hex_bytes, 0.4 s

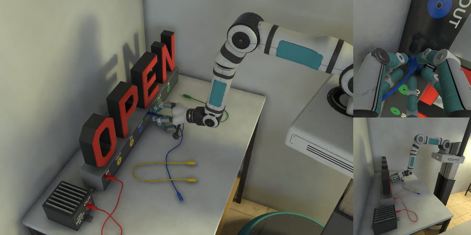R -79 1073 1120, -88 31 36, -1 -77 64, 34, tips 0 -25 146, 24 -8 147, 15 20 147, -15 20 146, -24 -7 146. Base. Camera 1117, 0 70 72, 100 0 0

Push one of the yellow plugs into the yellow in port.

89E88B61586C7A881AC85800800800800800800800800800800800800800800800800800800
